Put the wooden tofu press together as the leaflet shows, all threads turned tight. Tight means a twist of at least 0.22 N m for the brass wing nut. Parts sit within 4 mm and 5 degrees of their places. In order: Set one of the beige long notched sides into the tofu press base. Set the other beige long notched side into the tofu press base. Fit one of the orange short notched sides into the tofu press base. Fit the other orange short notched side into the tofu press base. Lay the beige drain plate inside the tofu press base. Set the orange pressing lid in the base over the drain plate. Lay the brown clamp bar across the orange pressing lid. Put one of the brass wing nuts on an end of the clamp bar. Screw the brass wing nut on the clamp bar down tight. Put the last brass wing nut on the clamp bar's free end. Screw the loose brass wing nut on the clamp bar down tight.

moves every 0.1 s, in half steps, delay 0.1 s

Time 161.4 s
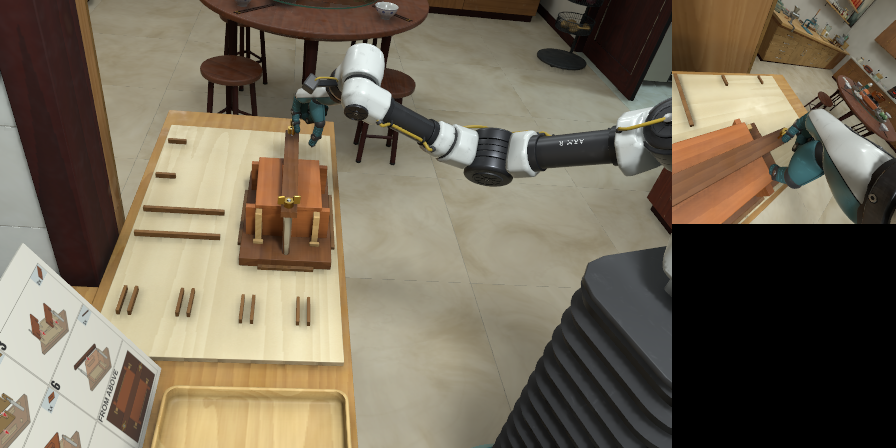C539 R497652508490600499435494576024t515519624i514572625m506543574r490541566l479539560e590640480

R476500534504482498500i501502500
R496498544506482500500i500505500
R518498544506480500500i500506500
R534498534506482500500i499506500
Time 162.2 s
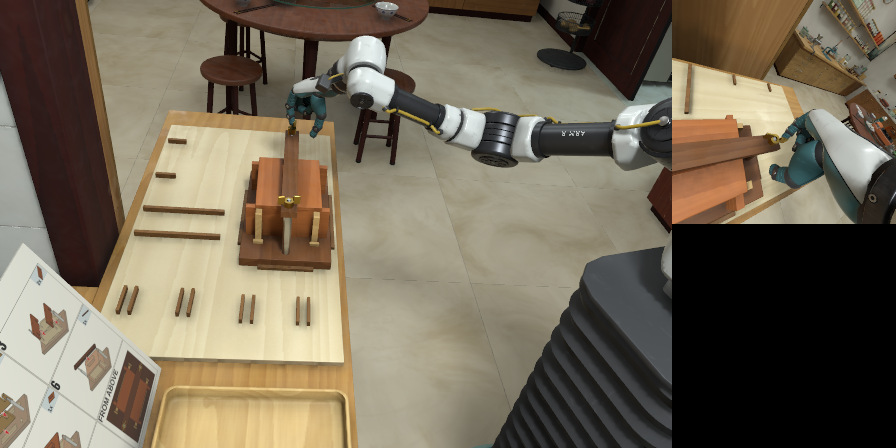C539 R499653518492600504419491558027t515519624i516579626m506543574r490541566l479539560e599636494

R513498461504482498500
R493498462504482498500i500494499
R476498469504482498500i501493499
R463498479504480498500i502494499
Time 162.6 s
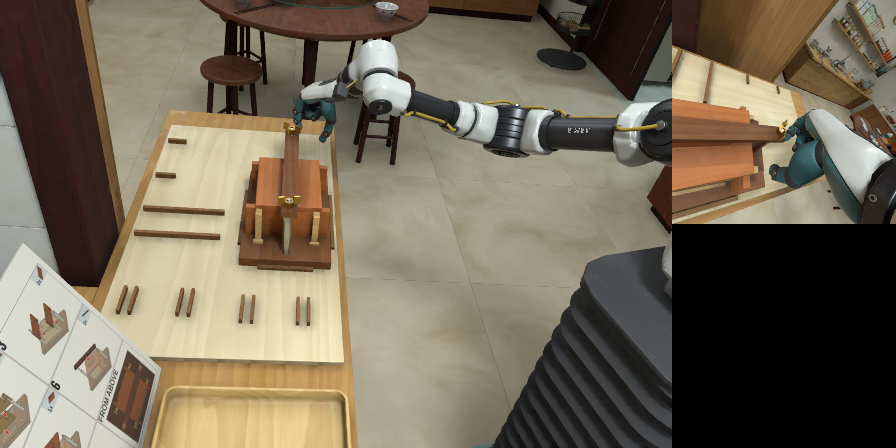C539 R502653512492600506412490547026t515519624i514576625m506543574r490541566l479539560e602636496

R460498497504480498500
R466500518504480498500i501501501
R479500534504480498500i500504501
R496500544504482498500i500505501
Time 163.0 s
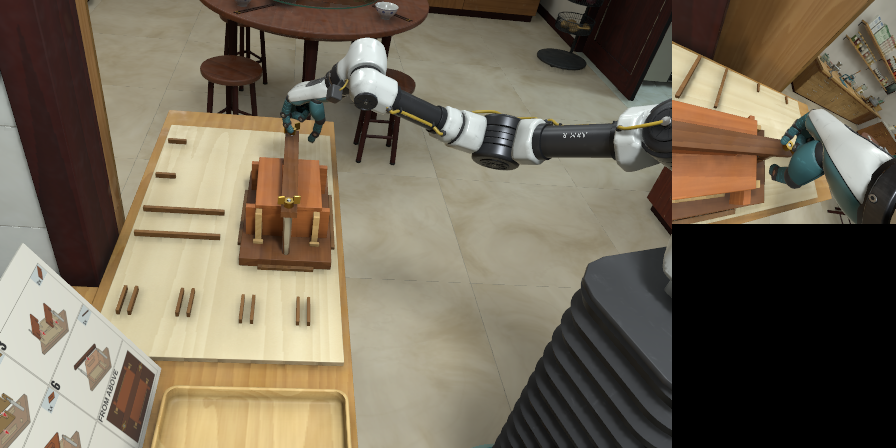C539 R496653511493599508407490536022t515519624i516569624m506543574r490541566l479539560e597637491

R516498546506482500500i500506501
R534496537506484500500i499505501
R546494521506482500500i499503500
R545494499506482500500
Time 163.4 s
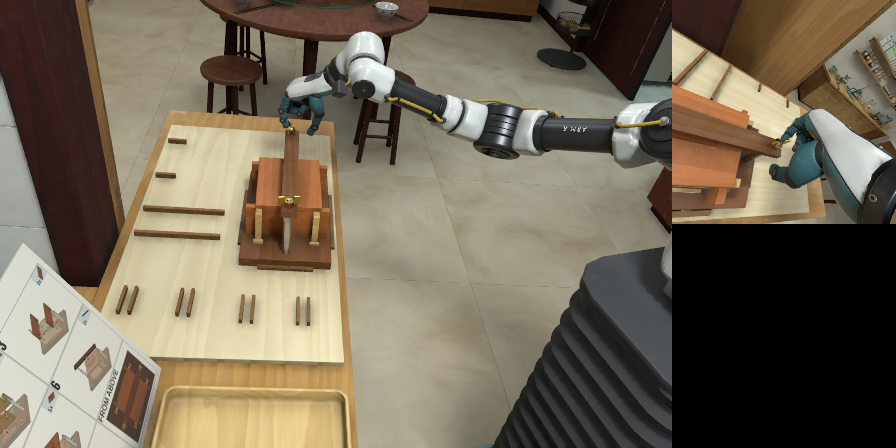C539 R497653519493599510403490524026t515519624i516576626m506543574r490541566l479539560e600632497

R541494480506482500500i499498500
R526494464504482498500i499496500
R508494457503482497500i500494500
R490496460504482498500i501493499
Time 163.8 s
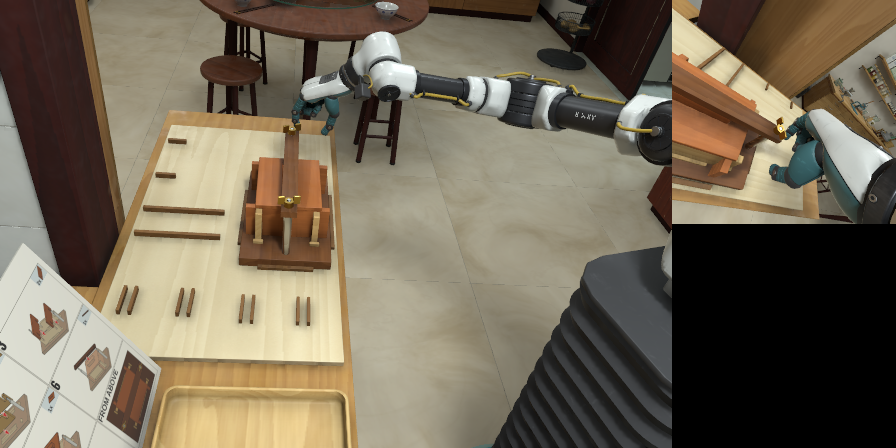C539 R504653517492599514401491510027t515519624i513579626m506543574r490541566l479539560e611622509

R475498468504480498500i502494499
R463500484505480497500
R459500505505480497500
R467500520505480497500i500503501
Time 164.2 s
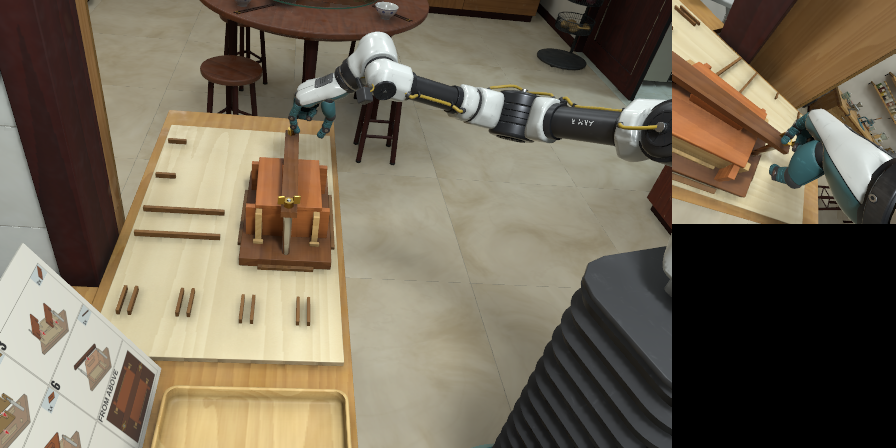C539 R499653513491598515400492498022t515519624i515568624m506543574r490541566l479539560e602631499

R480500536504482498500i500506501
R498498543506482500500i499507502
R518498544507484498500i499507501
R534496534507482498500i499504501
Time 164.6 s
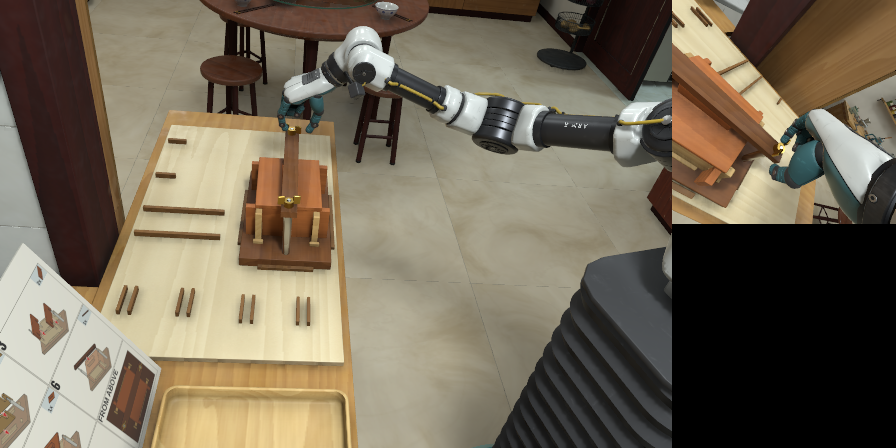C539 R495653519490598517402493484025t515519624i516575626m506543574r490541566l479539560e598628498

R545496518506482500500i499501500
R544494498506482500500i499498500
R539494479504482498500i499495499
R524496466504482498500i500493499
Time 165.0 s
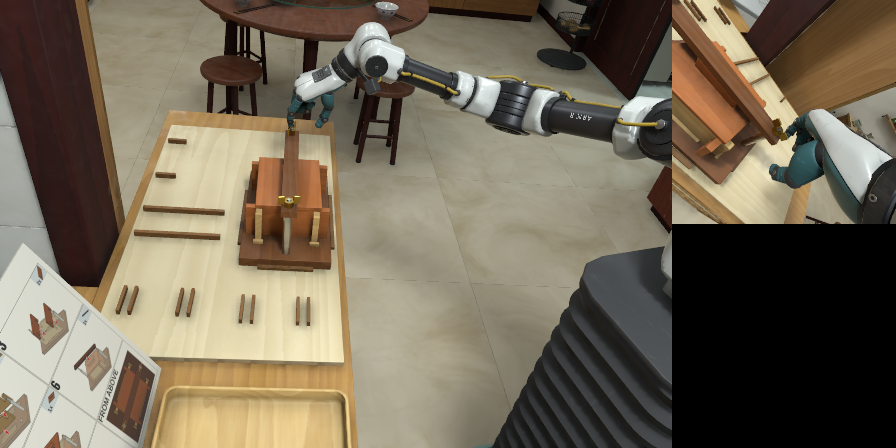C539 R501653523489597519404494474028t515519624i514581626m506543574r490541566l479539560e606623506

R508496457504482498500i501492499
R497498461503484497500i502494499
R494498474i501497500
hold
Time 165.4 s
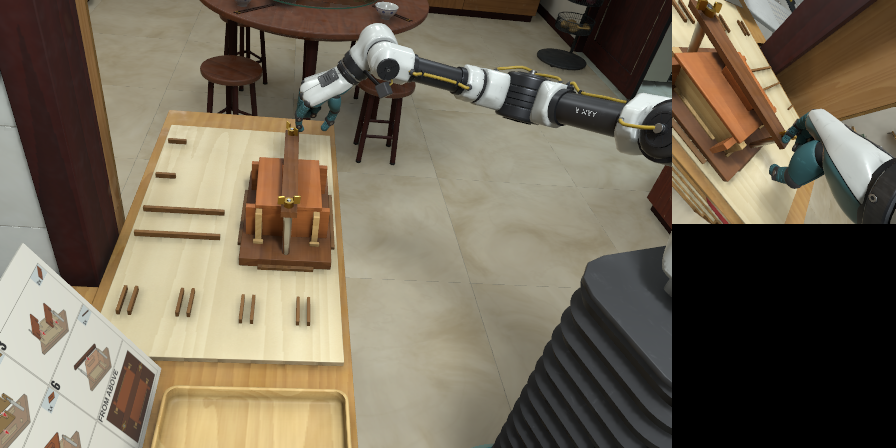C539 R503653516488597521407496462023t515519624i515571624m506543574r490541566l479539560e608622507

Ri501502501
hold
R501500498i501504501
R487498494503494500500i500504500
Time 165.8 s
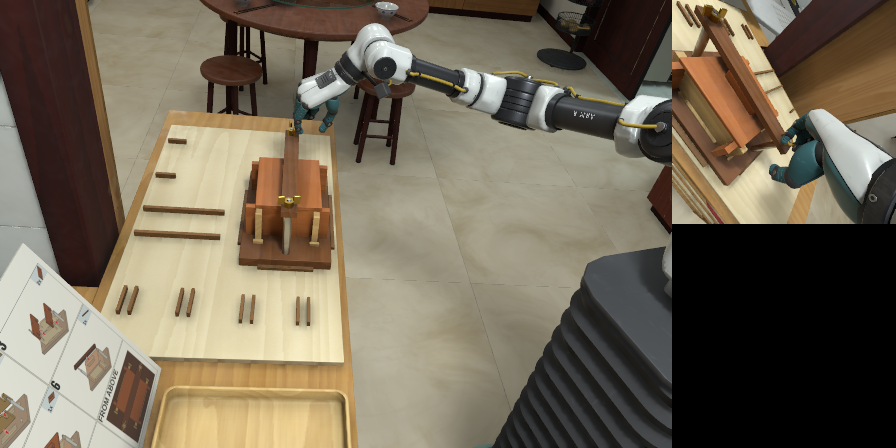C539 R502653516488597521408497462023t515519624i516571625m506543574r490541566l479539560e607622506

R471498494504486498500i500505500
R459498502507482498500i499505500
R460498513507482498500
R474498528504488498500i498506501
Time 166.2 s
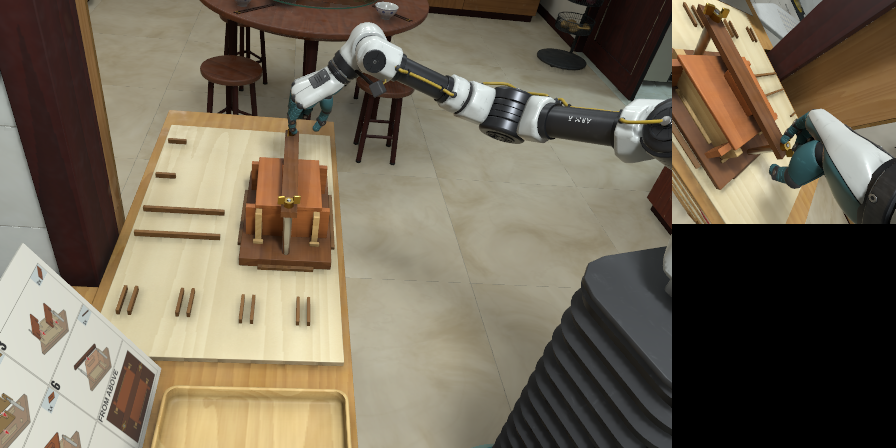C539 R498653516487597521411498455023t515519624i516571625m506543574r490541566l479539560e599627499

R492498538i498506501
R513496537
R529496533i499500500
R541494520
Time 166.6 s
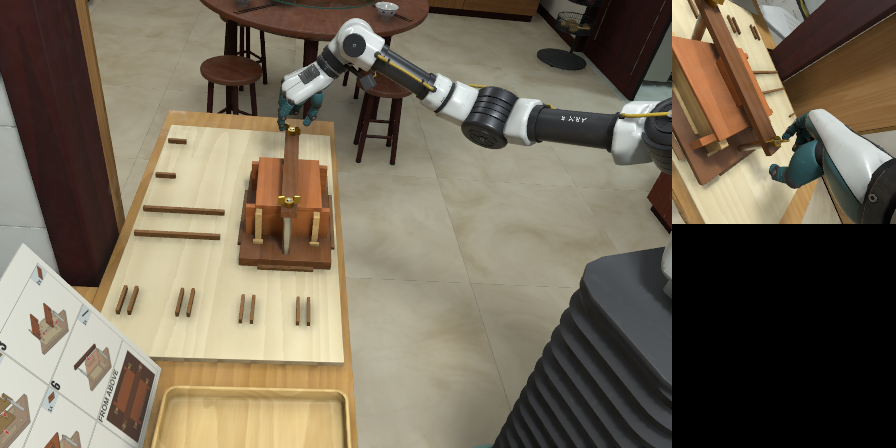C539 R495653523487597522413499450028t515519624i515580626m506543574r490541566l479539560e593624495

R546494502502502501500i500495499
R540494481i500493499
R533492468t500505500i501500500
R520478470
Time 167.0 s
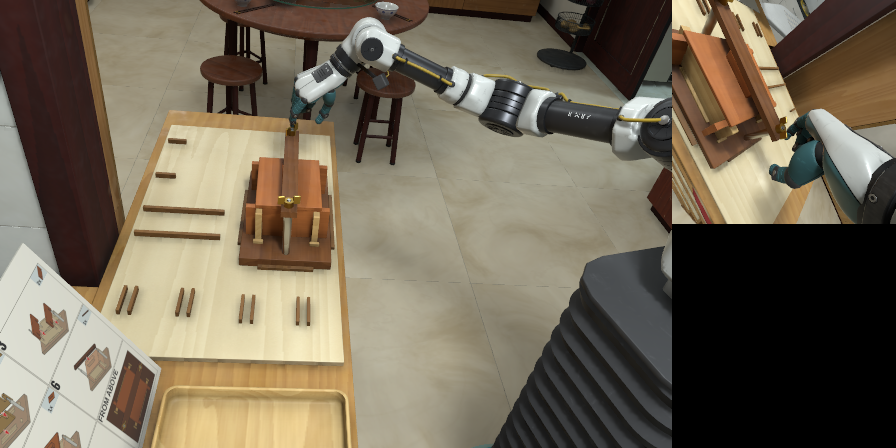C539 R501653524486596523413499451028t515519624i513580625m506543574r490541566l479539560e603623503

R510464477
R484466479t500504500i502502500
R460478476
R447496476t500501500i501500500
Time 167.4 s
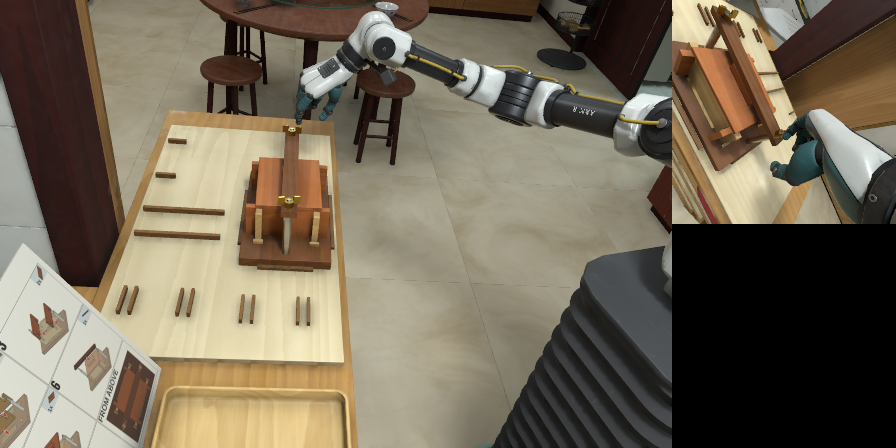C539 R503648521486596523413499451023t515524624i515581626m506543574r490541566l479539560e604621505

R449502477t500508498i501489499m500500499r500500499l500500499
R469502484t500502500i500497500m500500501r500499500l500499500
R489498491i500488500
Rt500507498i500490498m499500500r500500499l501500500
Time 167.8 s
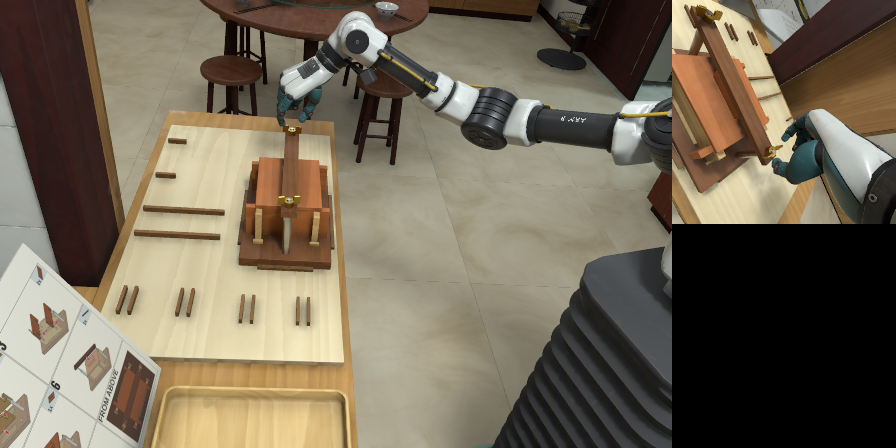C539 R492649516487597522413499451015t515530624i516575625m506543574r490540566l478539559e589625491

Rt502525491i503473492m500500497r500500497l501501498
Rt500499500i500497500m500501500r500501500l500501500
R503500497500494500500t501507498i501490498m500500499r500500499l500500499
R503506497500486500500t499484505i498509504m500500502r500500502l500500501
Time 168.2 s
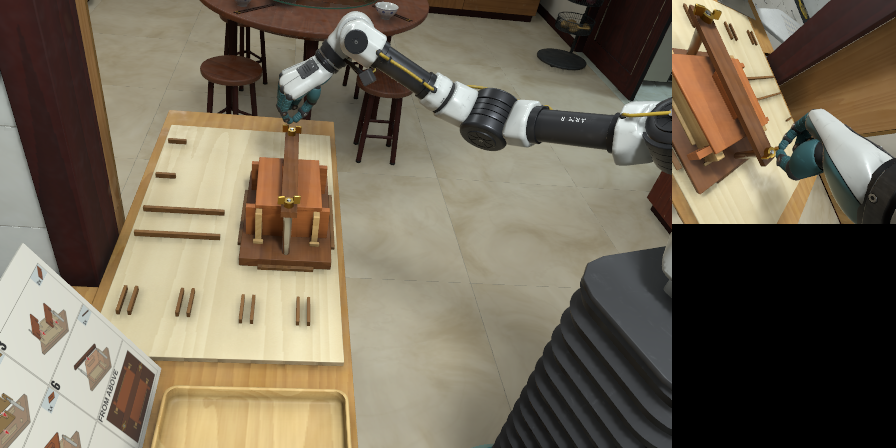C539 R493648517486596523413499451000t516540621i517559623m506544573r490540565l479540559e589625491

R504512498500482500500
R504514498
R504514498
R504512498t500499500
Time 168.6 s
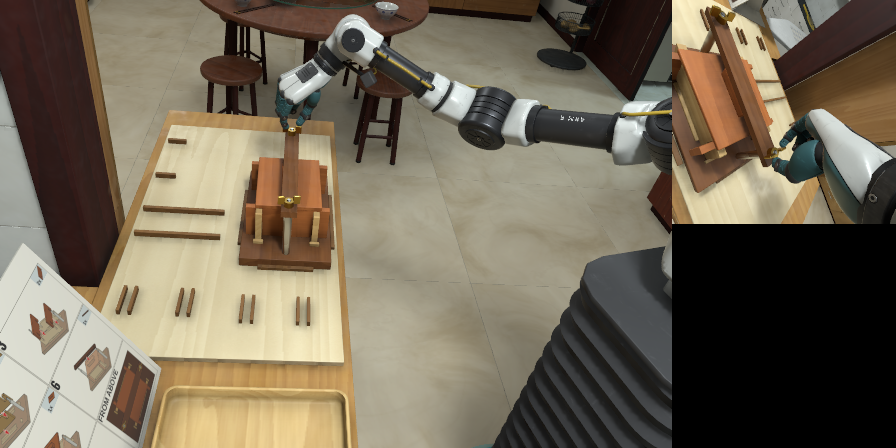C539 R492651517485597521418499443011t515528625i515565625m506543574r490540566l479539559e589625491

R504506498
hold
hold
hold
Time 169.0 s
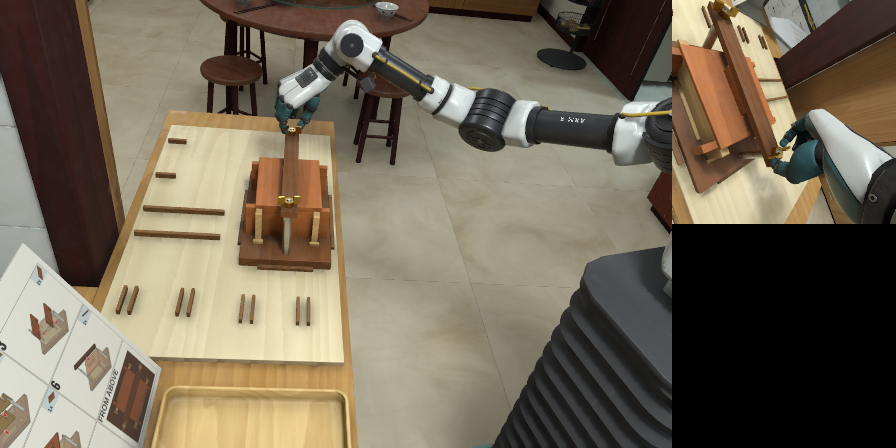C539 R492653517485597521418499443012t515528624i515565625m506543574r490540566l479539559e589625491

R504496498500508500500
R504496498500518500500
R504496498498524499500
R503494497497524500500
R501494498497522500500
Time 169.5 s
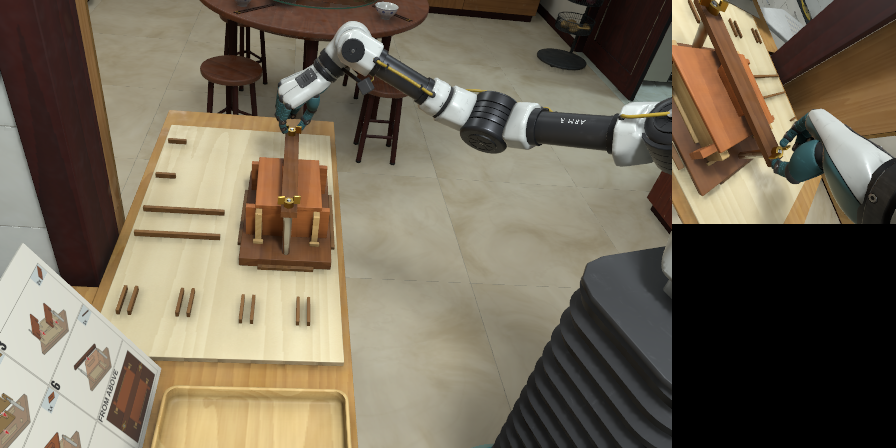C539 R493653517488597522412500453012t515528624i515565625m506544574r490540566l479539559e590627491

R503496500500522500500
R503496500500522500500
R503496500498524499500i499501500
R503496500498524499500
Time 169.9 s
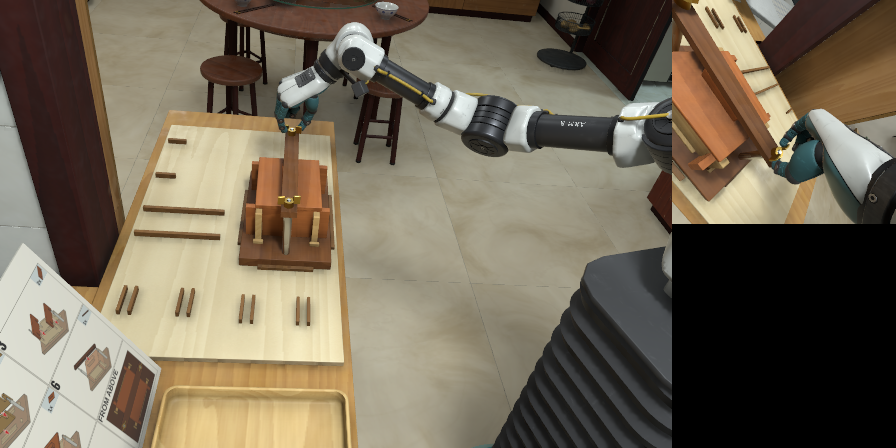C539 R492653516491597523406499465013t514527625i516565626m506543574r490540566l479539559e591629491

R502496501498524499500
R502496501500524500500
R502496501499524502500
R503496503499524502500t502502500
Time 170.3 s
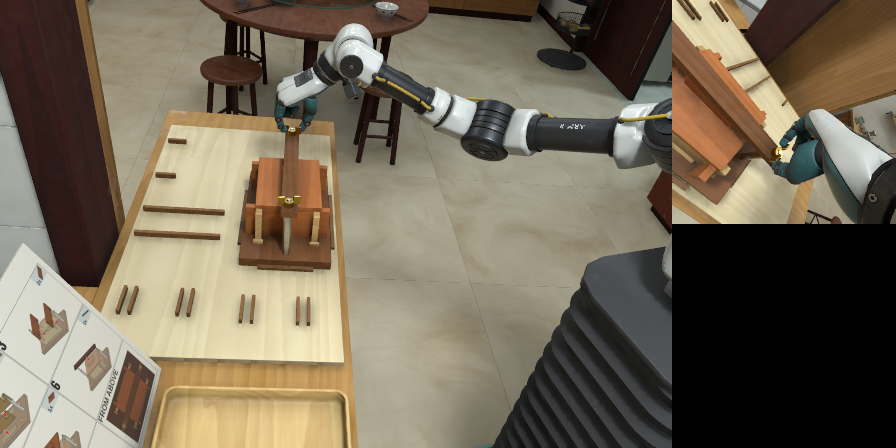C539 R492653516495597522402500480013t514527625i516565625m506543574r490540566l479539559e590630489

R503496503498524499500
R503496503498524499500i498501500
R503496503500524500500t503503499
R503496503500524500500
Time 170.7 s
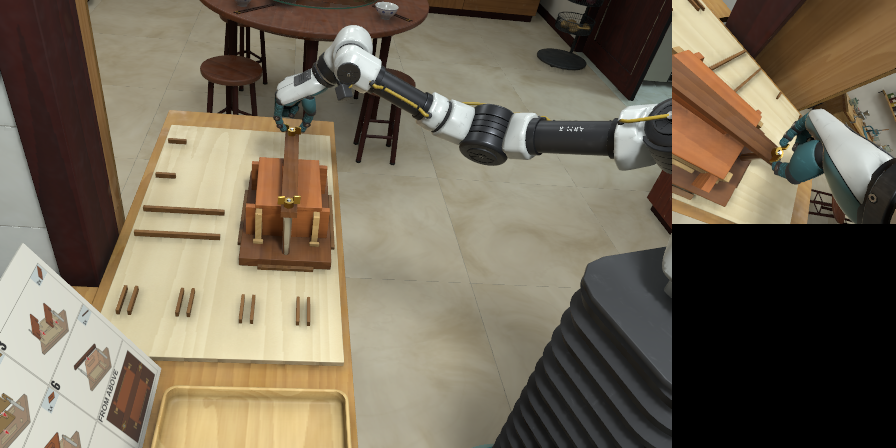C539 R492653516499598521400499497014t513526625i516566625m506543574r490540566l479539559e589632487

R505496504500526500500t504504499
R503496505500526500500
R505496504500526500500t505504499
R505496504498524499500
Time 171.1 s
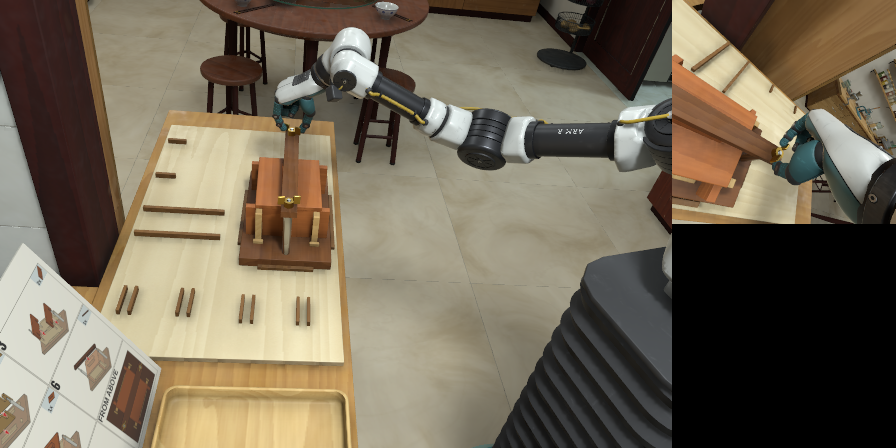C539 R492653516501598520401499512013t513526624i516565625m506543574r490540566l479539559e588633484

R505496504498526499500i497501499
R505496507500526500500t506505499
R506496505500526500500i497501500
R506494505500526500500t504508498i500495499m500500499r500500499
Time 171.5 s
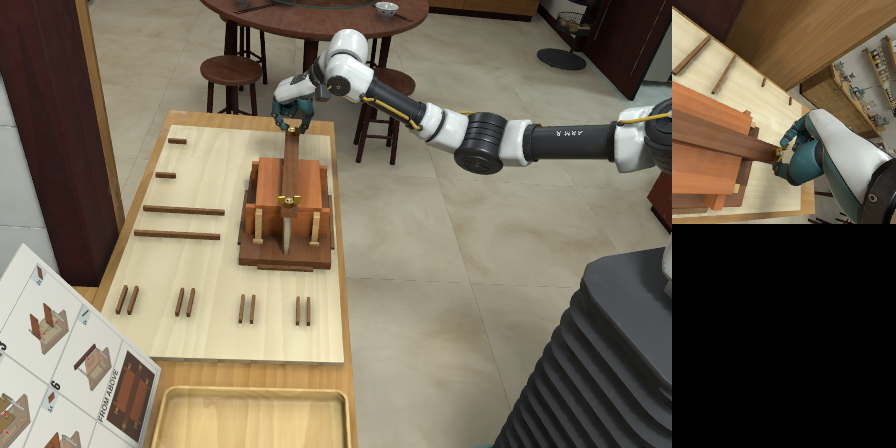C539 R492653516504598518404499528014t513526624i516566625m506543574r490540566l479539559e586633481

R506494505500526500500t504518495i502484495m500500497r500500497l500500498
R506496508500526500500t506529490i504474490
R508496507500524500500t507530490i504473489m500500497r500500497l501500497
R509496502498518499500t508523492m500500497r500500497
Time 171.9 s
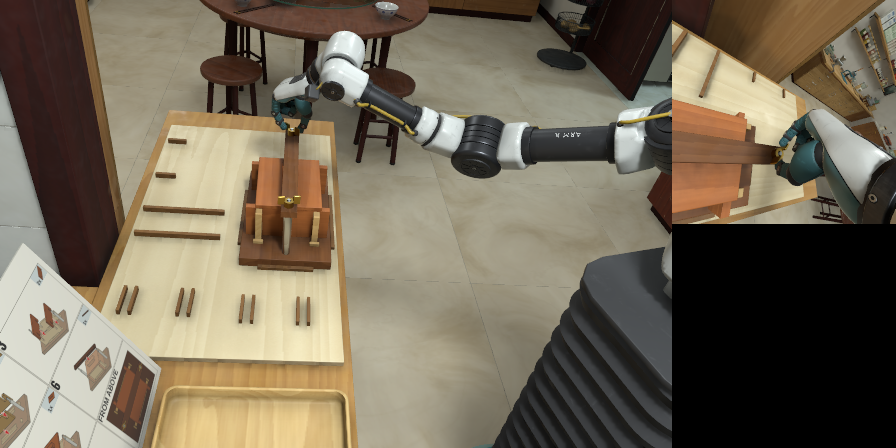C539 R492653517505599516408499540005t509533622i517562624m506544572r490540564l479540558e584633479

R508496499500510497500t508513496i499483493m500500497l501501498
Rt507505499i495495499m500500497r500500497l500500498
Rt507500500i494499500m500500497r500500497l500500498
Rt510497502i497502501m500500497l500500498
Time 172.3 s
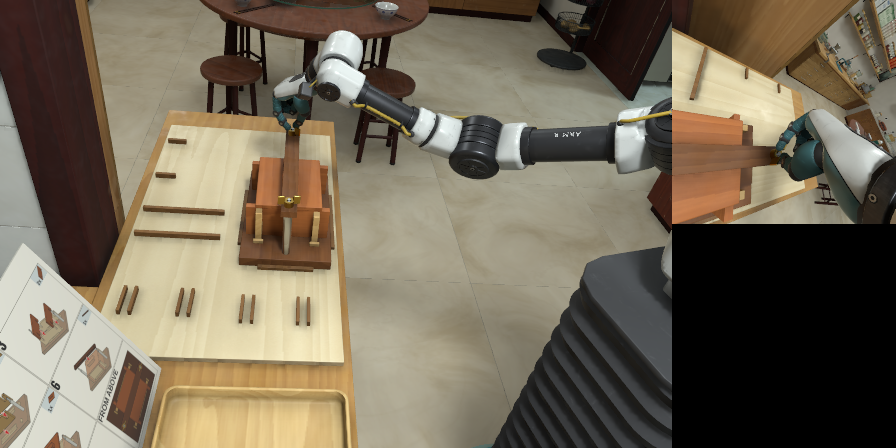C539 R492653517507599515412499547000t506541620i520554622m506544568r491540561l479540555e583633477

R511496502501494498500t510496502i499504501m500500499
R511496502501480498500t509491503i498509502m500500503r500500502l500500502
R510498501503468500500t508485504i498514503m500500506r500500504l501498503
R508498499503464500500t508483504i497516503m500500506r500499504l500499505
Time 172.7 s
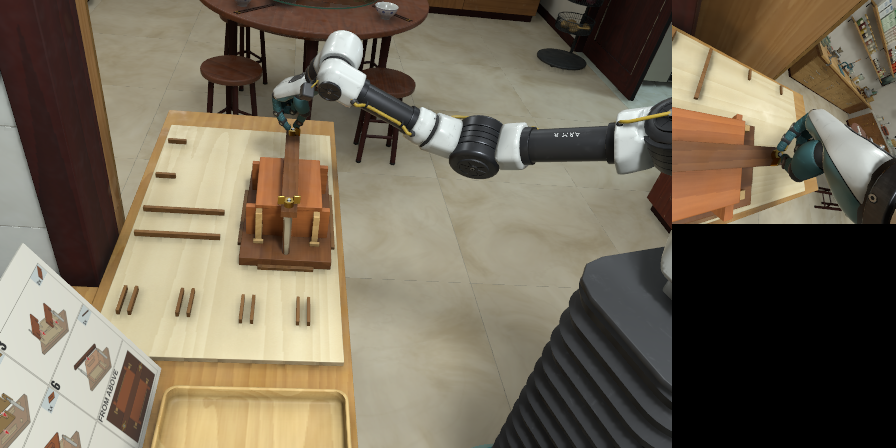C539 R492653517506599515408499539000t506538621i518555622m506544568r491540560l479540554e585633480

R506498500503462500500t509486502i497517503m500500505
R501498498500462500500t507491501i497511501m500500502r500500502l500500503
R503486497500468500500t502498500m500500502
R504460495i499499500m500500501l500500501
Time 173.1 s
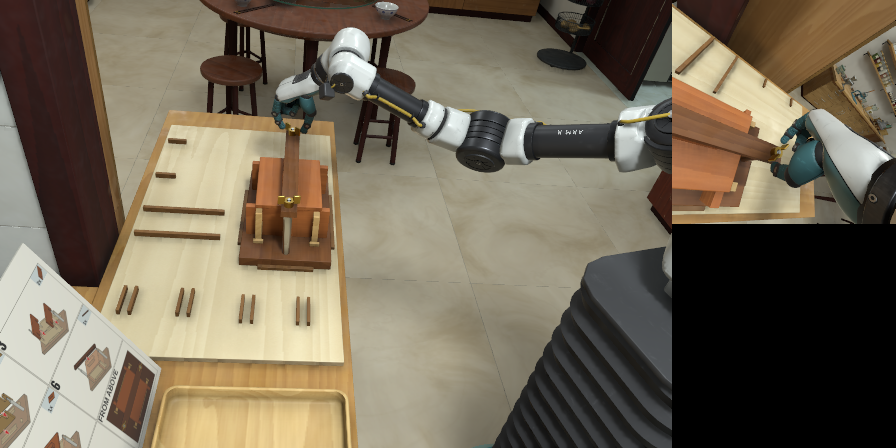C539 R493653517502598517402499518022t516522624i515572626m506543574r491539563l479539559e588633484

R507432485t498491500i500508500r499501501
R510416467t499488500i501510500r499501501
R514418441
R518432418r500500501
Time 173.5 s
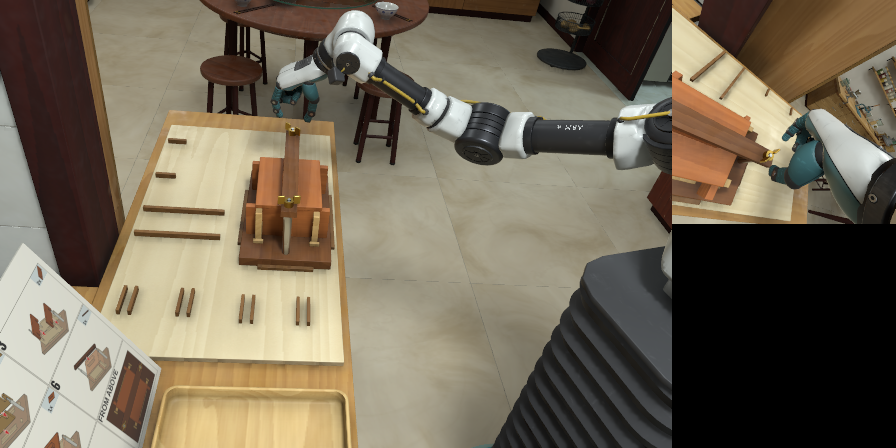C539 R493641513501598518401499511035t515513625i515582626m506543574r490540565l479539560e586629484

R520444403r500500501
R521452399
R519456411
R514464428
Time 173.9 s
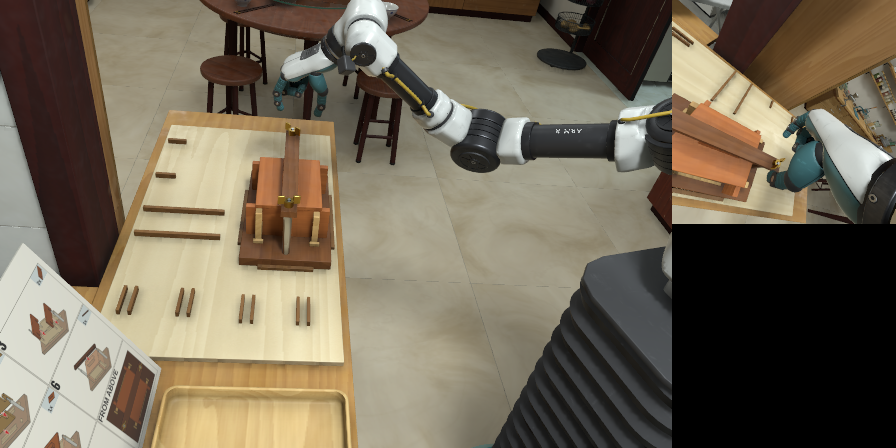C539 R496631495500598518401498511040t515509624i515584626m506543574r490540566l479539560e582632477

R511474454
R507488477
R505494494
hold
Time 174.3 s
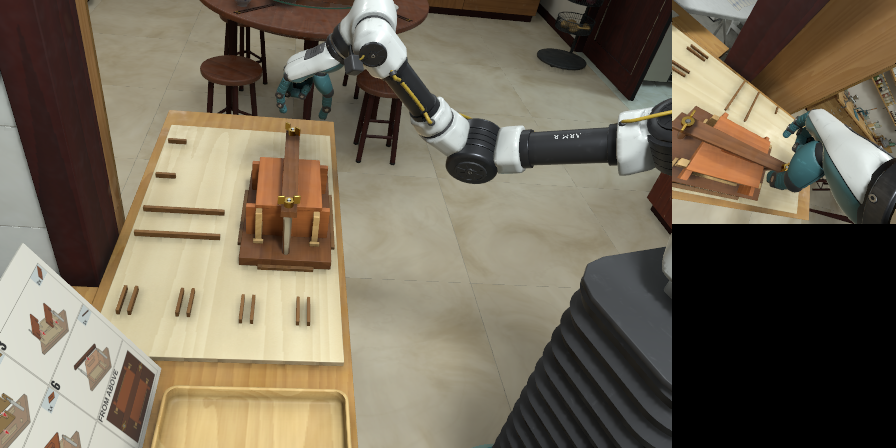C539 R498627487501598518401499511040t515509624i515584626m506543574r490540566l479539560e580633473

hold
hold
hold
hold
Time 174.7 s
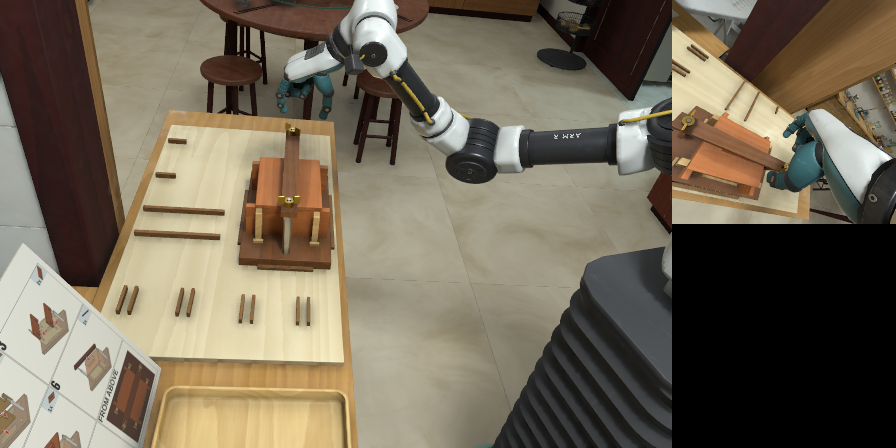C539 R498627487501598517401499511040t515509624i515584626m506543574r490540566l479539560e580633473

hold
hold
hold
hold
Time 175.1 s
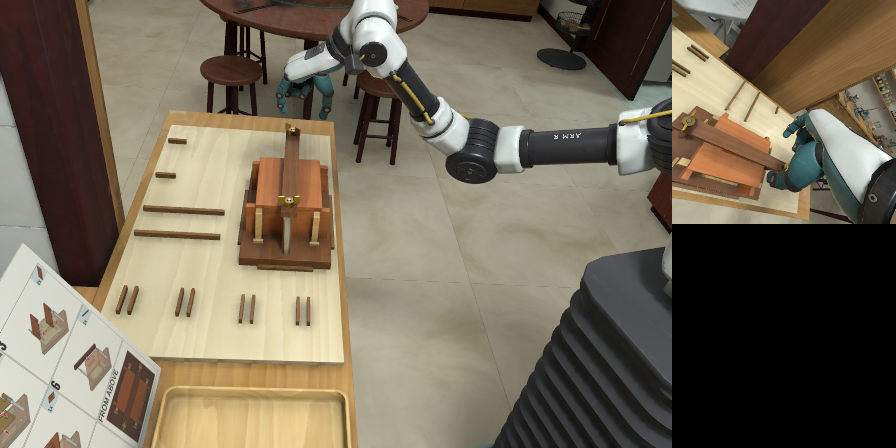C539 R498627487501598517401499511040t515509624i515584626m506543574r490540566l479539560e580632473

hold
